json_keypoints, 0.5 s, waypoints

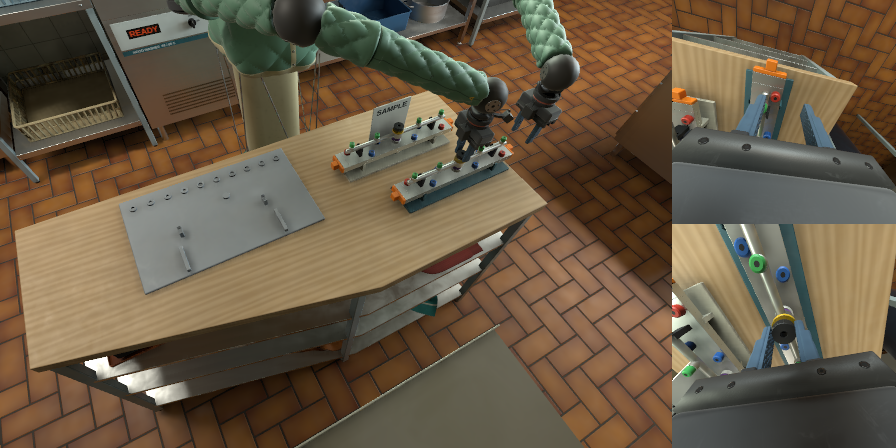R 743 413 122, 0 0 -100, 100 4 0, 30. L 744 613 149, 0 0 -100, 99 16 0, 49. Base. Camera 1357 -246 938, -50 22 -84, 33 94 5
{"right": {"points": [743.1, 413.4, 241.7, 718.1, 412.3, 121.7, 768.0, 414.5, 121.7]}, "left": {"points": [744.3, 613.1, 269.1, 778.3, 618.7, 149.1, 709.8, 607.9, 149.2]}, "base": [0.0, 0.0, 0.000]}

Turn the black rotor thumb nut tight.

{"right": {"points": [744.4, 413.9, 240.7, 712.7, 412.4, 120.6, 776.6, 416.0, 120.7]}, "left": {"points": [744.9, 613.2, 268.4, 778.9, 618.9, 148.4, 710.4, 608.1, 148.5]}}
